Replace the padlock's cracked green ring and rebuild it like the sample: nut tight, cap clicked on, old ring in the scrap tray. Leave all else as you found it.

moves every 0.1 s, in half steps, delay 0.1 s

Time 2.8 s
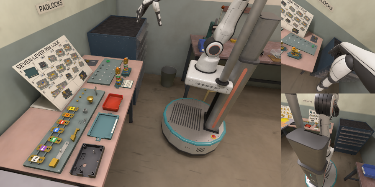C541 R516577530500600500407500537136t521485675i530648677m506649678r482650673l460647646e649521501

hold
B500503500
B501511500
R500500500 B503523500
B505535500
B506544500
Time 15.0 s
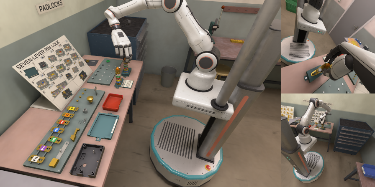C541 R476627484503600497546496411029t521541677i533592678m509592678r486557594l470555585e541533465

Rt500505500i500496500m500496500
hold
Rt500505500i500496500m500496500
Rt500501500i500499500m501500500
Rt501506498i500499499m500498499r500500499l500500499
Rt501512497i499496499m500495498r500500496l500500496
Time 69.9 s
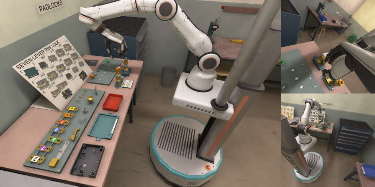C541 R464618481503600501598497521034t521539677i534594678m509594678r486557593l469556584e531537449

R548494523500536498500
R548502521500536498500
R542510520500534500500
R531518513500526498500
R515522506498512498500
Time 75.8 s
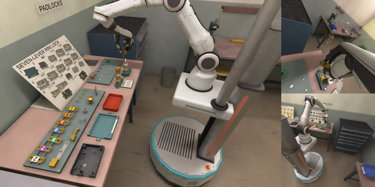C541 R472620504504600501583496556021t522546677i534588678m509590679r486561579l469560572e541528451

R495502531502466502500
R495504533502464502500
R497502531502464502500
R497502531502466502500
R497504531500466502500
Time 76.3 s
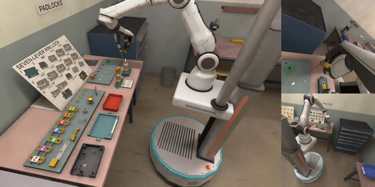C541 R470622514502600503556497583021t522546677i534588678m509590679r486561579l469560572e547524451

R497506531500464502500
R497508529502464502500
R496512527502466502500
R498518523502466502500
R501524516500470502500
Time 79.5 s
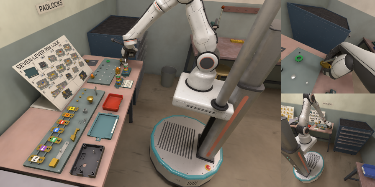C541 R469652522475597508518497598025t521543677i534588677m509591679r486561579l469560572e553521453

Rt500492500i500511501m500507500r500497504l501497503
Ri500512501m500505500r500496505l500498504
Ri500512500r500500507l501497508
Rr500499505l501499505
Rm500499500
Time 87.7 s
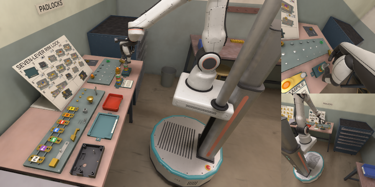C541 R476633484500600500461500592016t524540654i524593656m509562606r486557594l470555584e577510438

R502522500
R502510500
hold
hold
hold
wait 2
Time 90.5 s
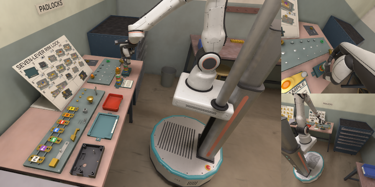C541 R476632484500600500461500592006t525548654i525586656m509564590r486560581l469559573e578510438

R502460502
R500464502
R485466509
R468474517
R446496531
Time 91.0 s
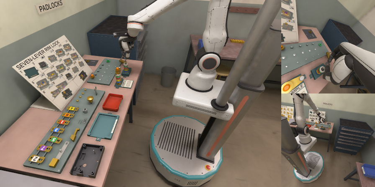C541 R473623486500600500461500592006t525548654i525586656m509564590r486560581l469559573e579509438

R428516540
R420534543
R422544543
R426552543
R428554542
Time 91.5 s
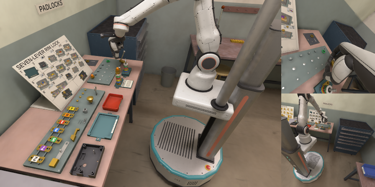C541 R452633497501600499461501592006t525548654i525586656m509564590r486560581l469559573e556518445

R428554540
R428554540
R431550538
R439544534
R454534526
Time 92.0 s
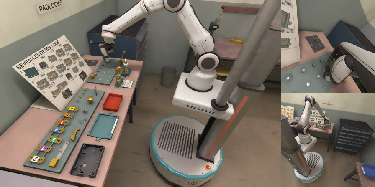C541 R432647507501600499461501592006t525548654i525586656m509564590r486560581l469559573e536532453

R472520517
R487508508
hold
hold
hold
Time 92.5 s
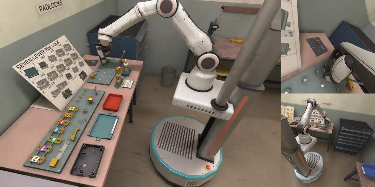C541 R428650509500600500461500592006t525548654i525586656m509564590r486560581l469559573e533536454

hold
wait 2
R504506497
R503514495
R502514498
R500510500
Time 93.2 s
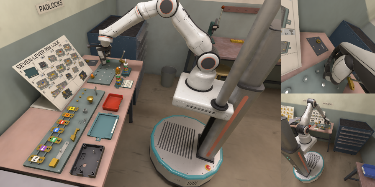C541 R428653509500600500461500592006t525548654i525586656m509564590r486560581l469559573e532537454

R502504500
hold
hold
hold
hold
Rt499502499
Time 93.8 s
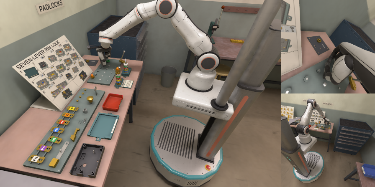C541 R428654509500600500461500592006t525548654i525586656m509564590r486560581l469559573e532537454

Rt500499500i500499500
Ri500501500
Rt501498500i500502500
Rt500497500i499503500
Rt500495500i499505500m500499503r500499502l500499502
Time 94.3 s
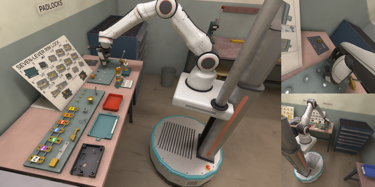C541 R428654509500600500461500592009t525546654i525588656m509564590r486560581l469559573e532537454

Rt499495500i499505500m500499508r500498506
Rt500496500m500498510r500499505l501498507
Ri500502501m500499510r500499503l500499505
Rr500500503l500499503
Rl500500502
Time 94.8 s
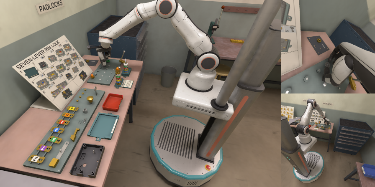C541 R428654509500600500461500592016t525540654i524593657m509562603r486558587l469557580e532537454

Rm500500502r500500503l501500502
R502490500r500500503l501500502
R504478499r500500503l501500502
R517464493r500500503l500500502
R538452482
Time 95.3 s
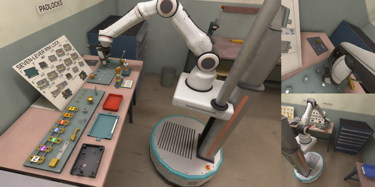C541 R430650508500600500461500592016t525540654i525593657m509561605r486558592l469556583e534535453

R558444470r500499502l501499501
R573442462l501499501
R580444457
R582442456
R584442456
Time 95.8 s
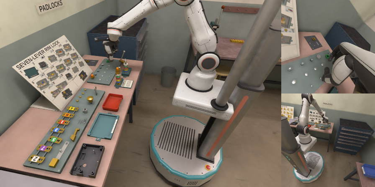C541 R448634498498600501461499592016t525540654i525593657m509561605r486557594l470555584e554519446

R584444456
R588452453
R590462453
R582480458
R562504468
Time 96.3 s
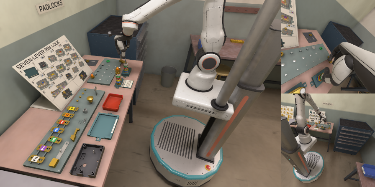C541 R473623485498600501461499592016t525540654i525593657m509561605r486557594l470555584e579510438

R538526482
R517536493
R506540499
R500540500
R502538500
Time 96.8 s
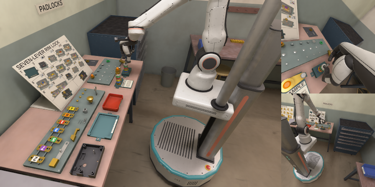C541 R476632484500600500461500592016t525540654i525593657m509561605r486557594l470555584e578510438

R502534500
R502522500
R502510500
hold
hold
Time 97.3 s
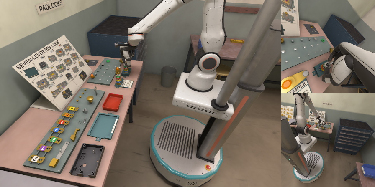C541 R476638483500600500461500592016t525540654i525593657m509561605r486557594l470555584e574511439

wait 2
Rt500505500i501494500
Rt500511500i501489500
Rt500502500i500498499r500500499
Rt500502499i500498498m500500496r500500496l500501497
Rt500503497l501500496
Rt500504499i500497499m500500495r500500496l501501496
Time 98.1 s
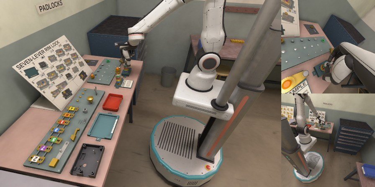C541 R476638483500600500461500592009t524544654i525589656m509562603r486557591l470556582e575511439

Rt500502499m500500495r500500496l501501496
Rt500501500i500498500r500500496
R502492502m500501496r499501497l500501497
R502478502m500501498r499502498l500500499
R500466500t500503499
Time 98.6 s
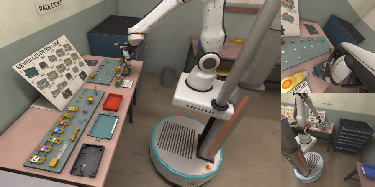C541 R476637484500600500461500592010t524544654i525588657m509562596r486557586l470557577e576510439

R502462500
R502460500
R502460500m500500501l500500501
R496462501
R484462499
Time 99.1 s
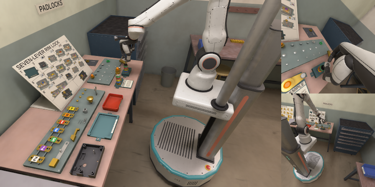C541 R476626483500600500461500592010t524545654i525589657m509563596r486558585l469557578e581509438

R461480496
R432510495
R420542493
R428568494t501503499i501497498l501500499
R442582495t501504499i501496498m500500499r500501499
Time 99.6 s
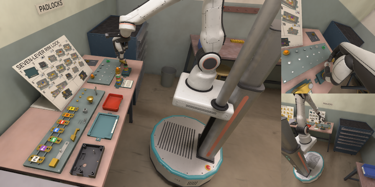C541 R461628482501600500461500592010t524545654i525589657m509563596r486559585l469557578e564514440

R455590497m500500497r500501498l501501498
R467580497t500505498m500501496r500501497l500501497
R479564497m500501496r500501497l500501497
R488540500m500501497r500501497l500501497
R496520501m500500498r499501497
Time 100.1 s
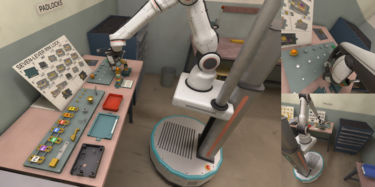C541 R450649481501600500461501592010t524545655i525588657m509564591r486560582l469558574e548521441

R498506500
R502502500t500503499i500497499r500501500l501500500
Ri500498499m500499502r500500502l501499502
Rm500499504r500499504l501499503
Rm500499505l501499503
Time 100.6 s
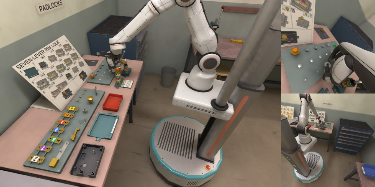C541 R450651481500600500461500592010t524545655i525589657m509563591r486560581l469558574e548522441

Rr500499503l501499503
hold
hold
R502506500
R502514498
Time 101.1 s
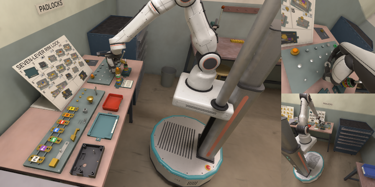C541 R450651481500600500461500592009t524545655i525589657m509562595r486559585l470557577e547522441

R502516498
R502510500
R502504500
hold
hold
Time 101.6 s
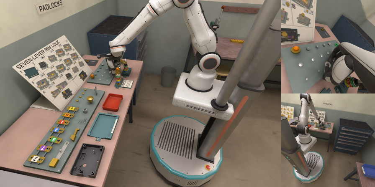C541 R450654481500600500461500592009t524545655i525589657m509562595r486559585l470557577e546523441

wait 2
Rt500501500i500499500
Rt500499500i500499500
Ri500501500
Rt500498500i500502500
Rt500496500i499504500m500500502r500500501l500500501
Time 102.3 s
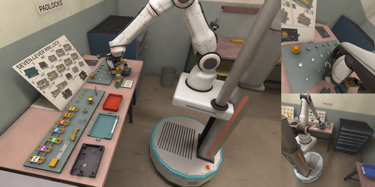C541 R450654480500600500461500592010t524544655i525589657m509562595r486559585l470557577e546523441

Rt500496500i499504500m500500505r500498504l500499503
Rm500500507r500497505l501498504
Ri500501500m500500506r500498504l501498504
Rm500500504r500500503l501500502
Rr500500502l500500502
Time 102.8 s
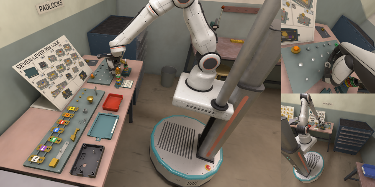C541 R450654480500600500461500592017t524540655i524594657m509562603r486556591l470555582e546523441

Rm500500502r500501502l500500502
hold
R502490502r500500501
R502478502r500500501
R504454501
R504430499
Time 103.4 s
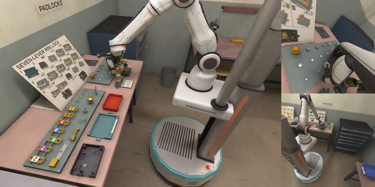C541 R450651481500600500461500592017t524540655i524594657m509562605r486557594l469555584e549521441

R512414500
R527406504
R552412508
R577428510
R591450511
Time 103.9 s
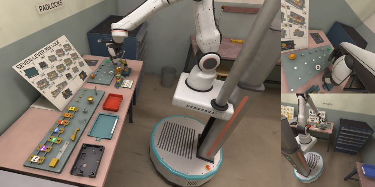C541 R458629481499600500461499592017t524540655i524594657m509562605r486557594l469555584e568512439

R595468513500502498500
R579494509
R546520507
R519538503
R506542501
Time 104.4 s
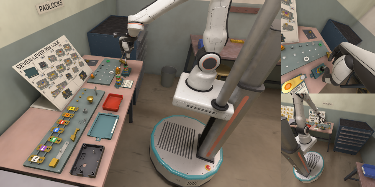C541 R476626484499600500461500592017t524540655i524594657m509562605r486557594l469555584e581509438

R502542502
R500540502
R502538500
R502532500
R502522500
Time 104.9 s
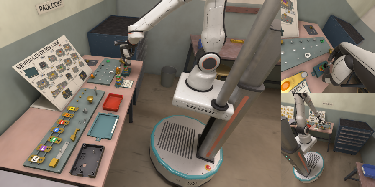C541 R476637484500600500462500592017t524540655i524594657m509562605r486557594l469555584e574511439

R502508500
R502502500
hold
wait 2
Rt501505500i501494500
Rt500511500i501488500
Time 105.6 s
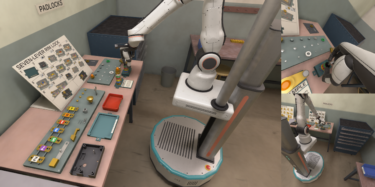C541 R476640484500600500462500592016t524540655i524593657m509562605r486557594l469555584e573511439

Rt500511500i501489500
Rt500508500i501494500
Rt501497498i501498498
Rt501499497i501496496m500500497r500500497l501501498
Rt501500497i500495496m500499495r500500496l501501496
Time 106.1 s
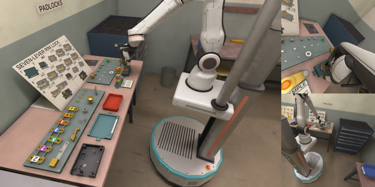C541 R476639484500600500462500592006t524545655i526584657m509562605r486557594l469555584e573511439

Rt500504499i500495499r500500496
Rt501505499m500500495r500500496l501501496
Rm500500495r500500496l501501497
Rm500500496r500501496l501501497
Rm500500496r500501496l500501497
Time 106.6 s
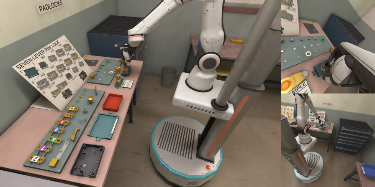C541 R476640484500600500462500592006t524545654i525583657m509561597r486557587l470557578e573511439

Rm500500496r500501496l500501497
Rm500500496r499501496l500501497
R502492500i501495498m500501497r499501497l500501497
R502478500
R500466500m500502498r500502498l500501499
